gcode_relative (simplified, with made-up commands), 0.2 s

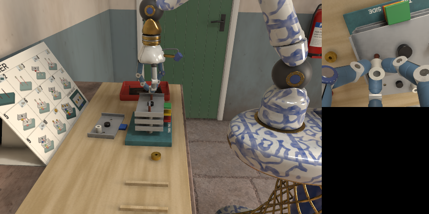R 498 -47 157, 0 0 -100, 70 72 0, 14, tips 0 -15 146, 15 8 146, -12 7 146. Base. Camera 440 758 487, 3 -89 -45, -100 -4 2

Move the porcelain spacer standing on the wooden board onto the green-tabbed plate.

G91 G1 X0.1 Y-0.1 Z-5.4 A0.0 B0.0 C0.0 S0.0
